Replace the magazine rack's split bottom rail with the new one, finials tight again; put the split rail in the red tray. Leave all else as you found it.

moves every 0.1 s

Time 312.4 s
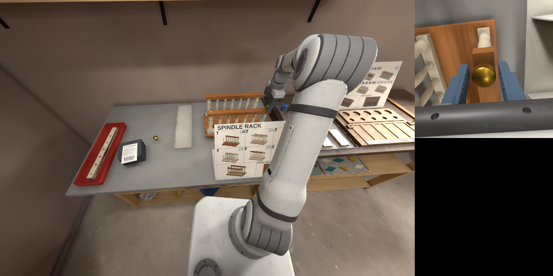C552 R584624400500600501514501401036e557531316

R500500500500444500500
R500500499500445500500
R500500499500445499500
R500500500500445499500
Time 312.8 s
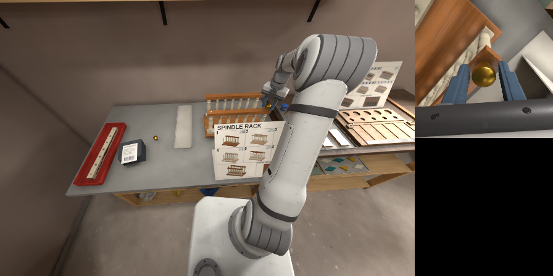C552 R584624400500600501583500444036e557531316

R500500500500444500500
R500500500500444500500
R500499500500445500500
R500499500500445500500
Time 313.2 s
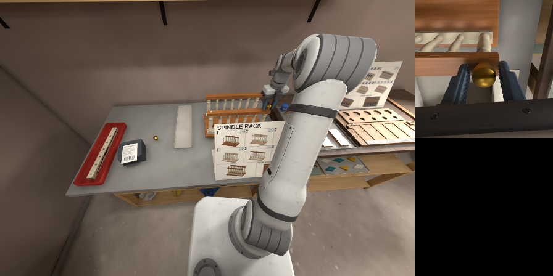C552 R584624400500600501597500525036e558531317

R500500500500445500500
R500500499500445499500
R500500500501444499500
R500500500501444500500
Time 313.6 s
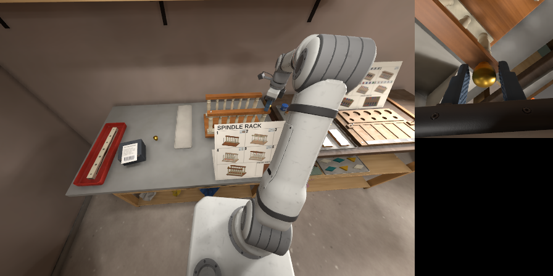C552 R584624400501600501547499588036e557531316

R500500500500445500500
R500499500500445500500
R500499500500445500500
R500500499500445499500
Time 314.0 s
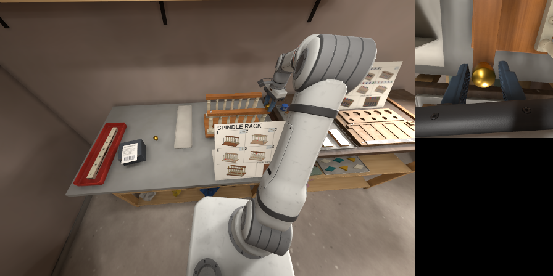C552 R584624400500600501466499594036e558531316

R500500500500444499500
R500500500500452500464
R500500500500491500500
R500500500500532500500
